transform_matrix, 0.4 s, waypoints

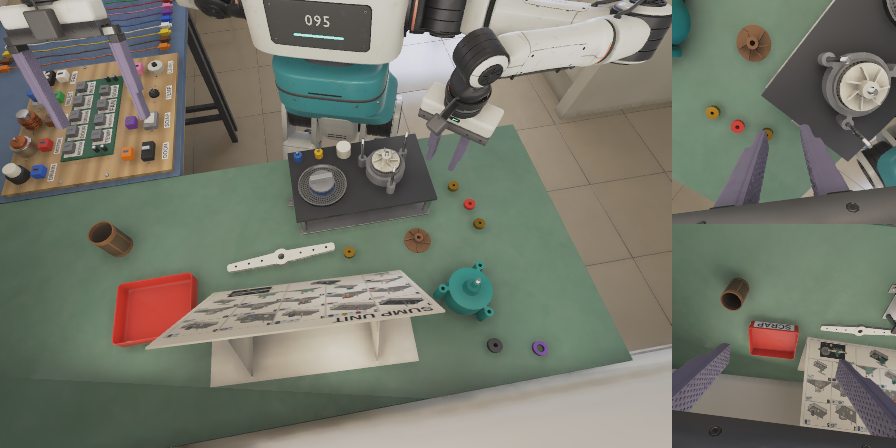R 418 -321 1124, 46 14 -88, -30 95 0, 128. L 286 282 959, -7 2 -100, -38 -92 1, 39. Base. Camera 769 166 1572, -43 -11 -90, -18 98 -3
right matrix: -0.837 -0.298 0.458 0.418 -0.262 0.954 0.143 -0.321 -0.480 0.000 -0.877 1.124; gripper: 0.128
left matrix: 0.920 -0.384 -0.075 0.286 -0.384 -0.923 0.021 0.282 -0.077 0.010 -0.997 0.959; gripper: 0.039
base: 0.000 0.000 0.000

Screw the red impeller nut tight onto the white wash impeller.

right matrix: -0.837 -0.298 0.459 0.418 -0.262 0.955 0.141 -0.320 -0.480 -0.002 -0.877 1.125
left matrix: 0.999 -0.030 -0.019 0.294 -0.030 -1.000 0.000 0.357 -0.019 0.001 -1.000 0.909; gripper: 0.045
